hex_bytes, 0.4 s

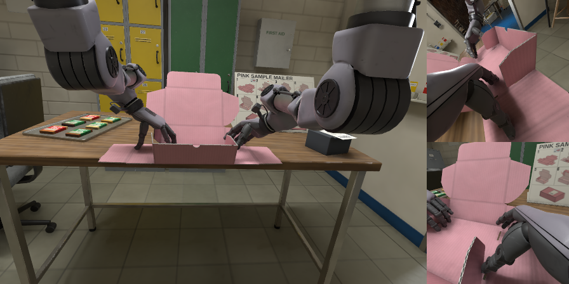R 78 258 723, -62 79 -1, -11 -7 99, 90, tips 16 -6 125, 25 99 126, 5 99 125, -16 100 121, -39 97 106. L -182 283 711, 4 100 2, -100 4 -7, 96, tips 15 14 121, 26 -104 125, 5 -105 125, -16 -104 121, -39 -101 104. Base. Camera 1097, 2 33 94, 100 -6 0

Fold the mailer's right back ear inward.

4D78815A38008008001107F1810800800800800800800800800800800800800800800800800800800800017800800800800800800800800800800800800800800800800800800
